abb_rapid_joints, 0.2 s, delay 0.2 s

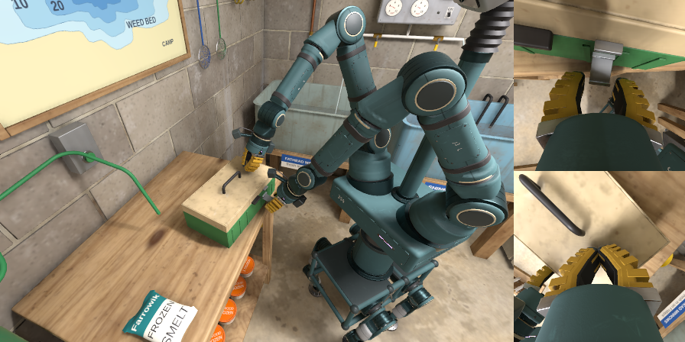R joints 0 9 -8 127 136 -20 28, 497 -278 127, 43 -2 -90, -4 -100 0, 0. L joints -49 45 -15 121 142 8 21, 448 -165 34, 33 -47 -82, -82 -57 0, 42. Torso joints 73. Camera 742 350 639, -32 -72 -62, -91 42 -1
T_ROB_R: MoveAbsJ [0.4,9.0,-8.2,126.8,136.0,-20.3,28.2], vmax, fine, tool0;
T_ROB_R: g_MoveTo 0.0;
T_ROB_L: MoveAbsJ [-49.2,45.3,-14.8,121.1,141.6,8.2,20.9], vmax, fine, tool0;
T_ROB_L: g_MoveTo 41.8;
Set_torso [72.8];

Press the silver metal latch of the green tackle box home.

T_ROB_R: MoveAbsJ [0.0,9.8,-9.0,127.3,134.1,-18.9,30.1], vmax, fine, tool0;
T_ROB_R: g_MoveTo 0.4;
T_ROB_L: MoveAbsJ [-49.3,46.4,-15.2,120.5,141.7,8.9,21.0], vmax, fine, tool0;
T_ROB_L: g_MoveTo 40.1;
